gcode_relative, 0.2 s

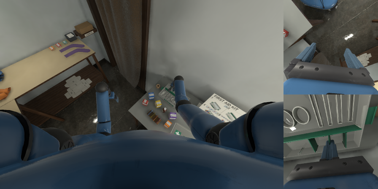R 604 -367 62, 14 -15 -98, 72 70 0, 2. L 435 246 196, 4 1 -100, 0 100 1, 94. Base. Camera 95 -2 938, 47 -1 -88, -3 -100 0

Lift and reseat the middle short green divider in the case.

T1 G91 G1 X-0.6 Y0.0 Z13.4 A0.3 B0.2 C0.0 S0.0
